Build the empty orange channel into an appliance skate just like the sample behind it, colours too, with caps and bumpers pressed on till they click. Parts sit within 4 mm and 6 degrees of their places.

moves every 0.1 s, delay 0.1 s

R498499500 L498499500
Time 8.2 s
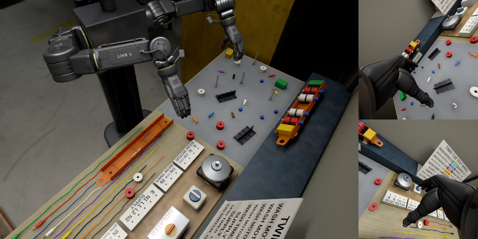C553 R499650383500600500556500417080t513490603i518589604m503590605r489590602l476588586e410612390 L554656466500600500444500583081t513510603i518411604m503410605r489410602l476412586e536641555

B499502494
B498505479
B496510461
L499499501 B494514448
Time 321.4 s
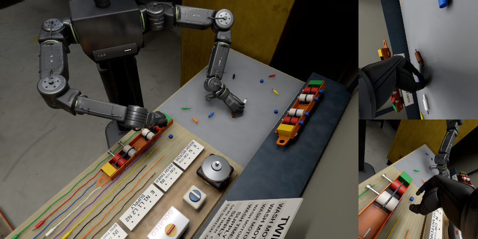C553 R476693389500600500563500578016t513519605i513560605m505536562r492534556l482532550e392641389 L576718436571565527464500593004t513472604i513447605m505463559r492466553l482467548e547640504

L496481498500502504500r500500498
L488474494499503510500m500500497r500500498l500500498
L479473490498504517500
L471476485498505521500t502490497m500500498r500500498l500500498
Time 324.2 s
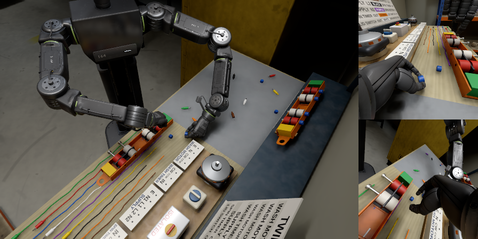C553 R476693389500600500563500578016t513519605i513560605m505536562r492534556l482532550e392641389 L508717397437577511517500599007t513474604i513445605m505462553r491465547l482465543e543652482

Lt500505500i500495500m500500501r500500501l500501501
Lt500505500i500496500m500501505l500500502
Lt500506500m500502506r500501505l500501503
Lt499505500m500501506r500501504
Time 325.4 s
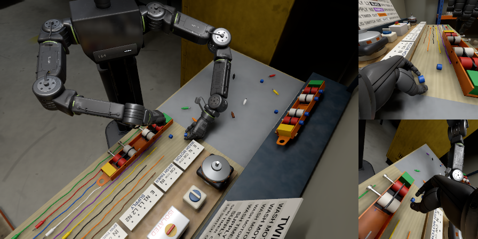C553 R473695393506600494563501577007t513526605i513554605m505536562r492534556l482532550e385642388 L508718397443582510517500599017t514482605i513441605m505464562r492466555l482467550e543650482

R465516547487500483500t500505500i501495500 L495498501496500476500t497501500i499500500
R463517550486500482500t500505500i501494500 L496498501495501475500
R464518552486499481500t500505500i501495500 L496498502495501475500
R466521551487499481500t500505500i500495500 L496499502495501476500t497500500
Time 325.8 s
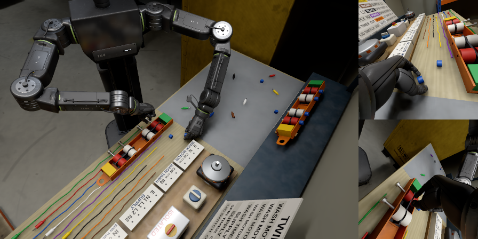C553 R462701407524594477564502577000t513531605i514548606m505536562r492534556l482532550e368641387 L507717397467594506517499599018t514482605i513441605m505464562r492466555l482467550e544640479

R472526546487498481500t500505500i500494500e472513506 L496499502496501476500e498483490
R481531538488498482500t500503499i500496499e468546515 L496499501496501478500t498497500i500502500e500498496
R493529523491498486500t501510496i502489496m500500498r500500499l500501499e480547515 L497499500496501481500t499495500i500505500
R502524509494499491500t501515495i502486495m500500497r500500497l500500498e490540512 L498499500496500484500t501494500
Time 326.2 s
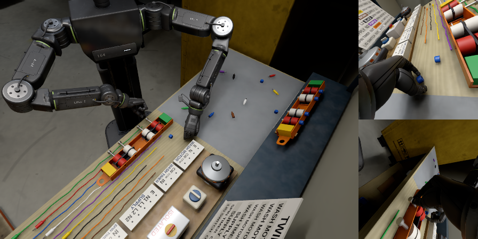C553 R456709418541585467563500578000t513534605i514542605m505536562r492534555l482533550e358652390 L507717397490599503518499598015t512480605i513441605m505464562r492466555l482467550e544637477

R505516500t500507499i500496499l501500498e499520506 Lt501494500i500505500
Rt500503499i500501500m500500497r500500498l500500498e502508502 L499499500t500495500i500505500
Rm500500499l500501500 Lt500495500i500505500
Rt501505498i501497499m500500501r500501501l500500501 L499499500500500499500t500495500i501506500
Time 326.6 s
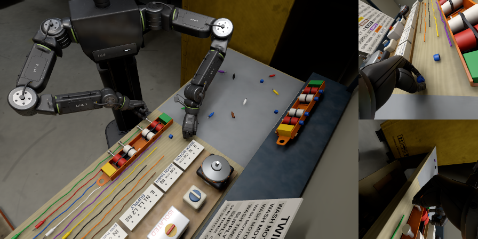C553 R458713418545582464563500578000t512534605i514544606m505536558r492534553l482533547e357657391 L507717397499600501518500598007t512474605i513446606m505464562r492466555l482467550e544638477

Rt501506498i501494498m500500501r500501500l501500500 Lt501495499i501505499
Rt501506498m500500499r500501499l500500499 Lt501488496i502512496m500500498r500500498l500500498
Ri501494498 Lt502481492i503518492m500500497l501500498
Rr500500498 Lt502480492i503518492r500500497
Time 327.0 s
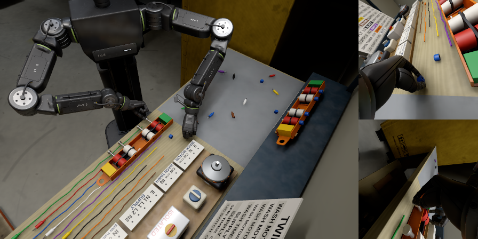C553 R458713418545582464563500578000t512535604i514544606m505536558r492535552l482533547e357657391 L507717397499600501518499598004t513473605i513449605m506463560r492466554l482467549e544638477

Rm500500499l500500499 Lt502479492i503519492m500500497l501500498
Ri501495498 Lr500500498
L499498501m500500497r500500498l500500498
Rt501505498 L498489501500502500500r500500498l500500498
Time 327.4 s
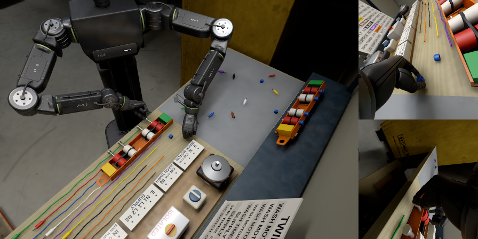C553 R458713418545582464563500578000t512535604i515544605m505536558r492534551l482533546e357657391 L507717397499600501518499598004t513472604i513449605m506463557r492467551l483467547e544638477

L495478501500505500500
Rt500504498 L485468502500512500500m500500498r500500498l500499498
L473464503500518500500
L461464504500523500500
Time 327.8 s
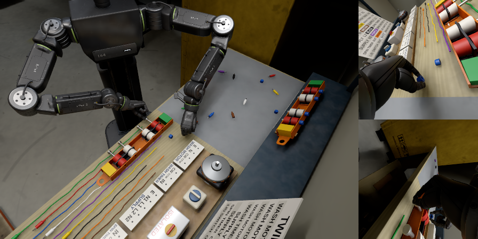C553 R458713418544582464563500578000t512535604i515544605m505536558r492534551l482533546e357657391 L504709397500600501528500596004t512472604i513449605m506463555r492467549l482466544e544633478

Ri501496499 L452468504500525501500m500499498r500499499l500499499
L447477504500526501500e491484477
L447488505500525501500e488489472
L459504504500520501500
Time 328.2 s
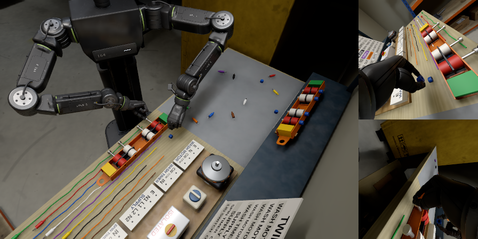C553 R458713418544582464563500578000t512535604i516544606m505536558r492534551l482533546e357657391 L488701398499600501553500585004t512472604i513449605m506462553r492466548l482465544e542628472

L475515503500513501500r500499499l500500499
L488515503
L495510502500503500500
hold
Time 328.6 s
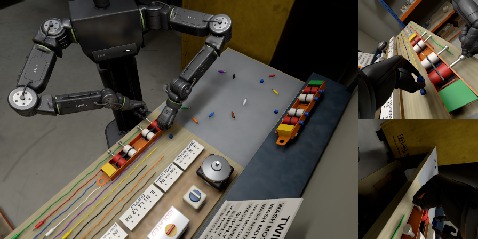C553 R458713418544582464563500578000t512535604i516544606m505536558r492534551l482533546e357657391 L482705398499600501562500579004t512472604i513449605m506462553r492465547l482465543e540629468

L498501501500501500500
hold
hold
hold
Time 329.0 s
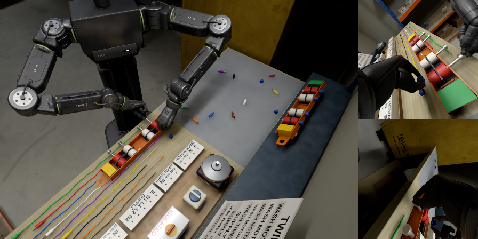C553 R458713418545582464563500578000t512535604i516544606m505536558r492534551l482533546e357657391 L482706398499600501563500578004t512472604i513449605m506462553r492465547l482465543e540629467

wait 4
Rt500504498 L499507502499498499500
R500499501 L499513502499497499500
R502499499 L499517503499497498500
R504499497 L499515502
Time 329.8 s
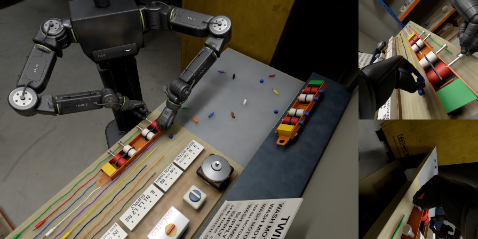C553 R458713418545582464563500578000t512535603i516544606m505536558r492534551l482533546e358657391 L482708398500600500561500579004t512472604i513449605m506462553r492465547l482465543e540631467

R505499496 L499514502499499499500t504479492r499499499
R506499495 L499511501
R506499495 L499508501
R506499495 L499504501
